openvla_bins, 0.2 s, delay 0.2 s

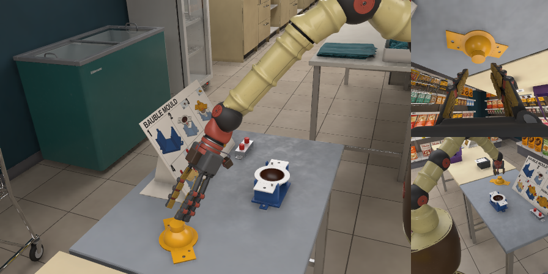R -74 189 1067, -47 88 6, 54 35 -76, 58. Camera 746, -6 -89 -45

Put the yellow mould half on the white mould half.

129 128 128 128 128 128 112
